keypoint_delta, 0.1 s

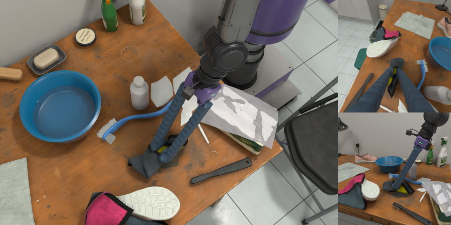R 16 1089 395, -33 90 -29, -65 0 76, 10. Camera 1153, 3 90 43, 100 -3 0

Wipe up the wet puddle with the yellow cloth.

R500530496497501509505501502
